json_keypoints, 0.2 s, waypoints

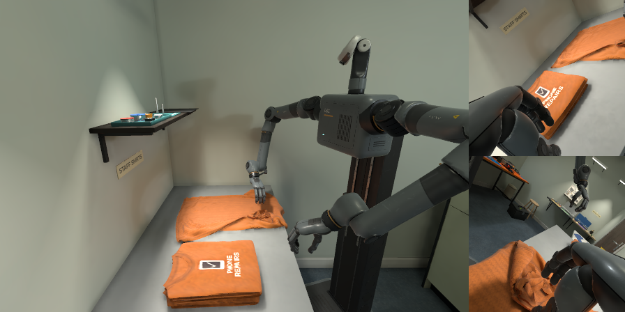R 350 -302 84, 4 23 -97, 10 97 23, 44, tips 17 17 123, 26 77 125, 6 77 125, -15 77 121. L 420 252 203, 7 -6 -100, -80 59 -9, 28, tips 17 -24 124, 26 -69 125, 6 -69 125, -15 -69 121. Base. Camera 808 785 722, -26 -92 -29, -96 27 -2
{"right": {"points": [344.7, -328.8, 201.2, 346.7, -332.5, 77.1, 353.1, -270.7, 91.8], "thumb": [16.9, 16.8, 123.4], "index": [26.3, 77.0, 124.6], "middle": [5.6, 77.3, 124.5], "ring": [-15.3, 77.3, 121.2]}, "left": {"points": [411.7, 258.6, 322.8, 400.4, 266.1, 201.1, 439.1, 237.5, 205.3], "thumb": [16.7, -24.4, 123.7], "index": [25.5, -68.9, 124.8], "middle": [5.6, -69.4, 124.6], "ring": [-14.6, -69.1, 120.6]}, "base": [0.0, 0.0, 0.000]}

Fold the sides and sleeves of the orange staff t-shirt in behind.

{"right": {"points": [352.6, -303.2, 200.6, 355.6, -315.1, 76.9, 356.0, -251.2, 87.8], "thumb": [16.9, 16.1, 123.4], "index": [26.4, 77.1, 124.6], "middle": [5.6, 77.4, 124.5], "ring": [-15.5, 77.4, 121.2]}, "left": {"points": [411.8, 258.5, 322.8, 400.5, 266.0, 201.1, 439.2, 237.5, 205.3], "thumb": [16.5, -23.6, 123.1], "index": [25.2, -69.0, 124.2], "middle": [5.6, -69.5, 124.6], "ring": [-14.1, -69.2, 120.5]}, "base": [-0.2, 0.0, 0.000]}
